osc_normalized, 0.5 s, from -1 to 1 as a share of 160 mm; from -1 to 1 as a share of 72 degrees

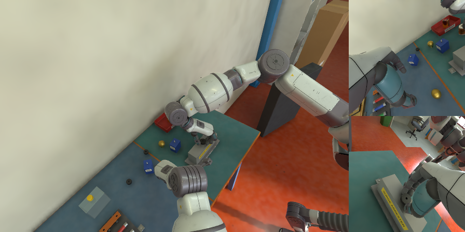R 728 -77 106, 0 0 -100, -96 -29 0, 21, tips 10 37 152, 35 77 154, 15 79 154. L 766 202 181, 0 0 -100, -96 28 0, 48, tips 21 -11 153, 21 -104 154, 9 -54 92. Base. Camera 555 453 923, 35 -57 -74, -90 -42 -10

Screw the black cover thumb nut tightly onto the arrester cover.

[0.000, 0.000, 0.069, 0.000, 0.000, 0.000, 0.20, 0.058, -0.093, 0.008, 0.001, 0.104, 0.001, -0.030, 0.105, 0.000, 0.000, 0.000, 0.000, 0.000, 0.000, 0.000, 0.19, 0.000, 0.000, 0.000, 0.000, 0.000, 0.000, 0.000, 0.000, 0.000, 0.000, 0.000, 0.000]
